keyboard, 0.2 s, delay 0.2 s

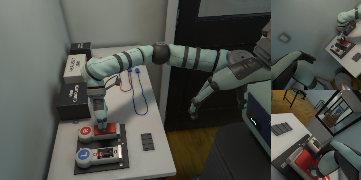R -121 570 455, 0 100 0, 11 0 -99, 12, tips 11 21 104, 13 54 105, 6 37 62. L 154 282 268, 0 100 0, 99 0 14, 81, tips 13 10 103, 18 -89 104, 3 -90 105. Base. Camera 628, -1 66 75, 100 2 0

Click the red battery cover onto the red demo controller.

R> x12 thumb 0 2 -2 index 1 -2 -1 middle 0 0 -2
